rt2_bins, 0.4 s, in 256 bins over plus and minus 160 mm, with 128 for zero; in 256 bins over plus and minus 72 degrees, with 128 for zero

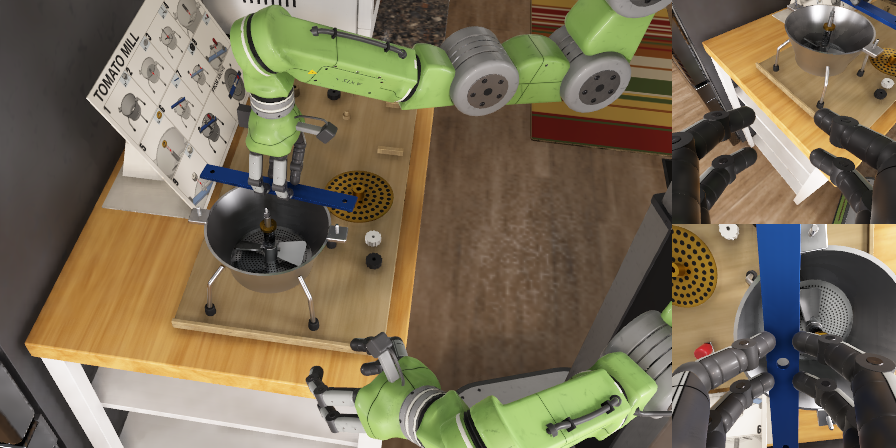R 566 -178 205, -1 0 -100, 47 88 -1, 12, tips 19 -14 145, 18 14 146, -18 14 146, -18 -16 146. L 535 167 222, 39 -72 -58, -88 -47 0, 44, tips 18 30 146, 18 -30 146, -18 -30 146, -18 30 146. Base. Camera 629 595 1003, -12 -64 -76, -98 19 0

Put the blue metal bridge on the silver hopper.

0 143 152 127 129 128 141 255 128 128 128 128 128 128 128 128 128 128 128 128 128 129 128 128 128 128 165 128 128 128 128 128 128 128 128 128 128 128 128 128 128 128
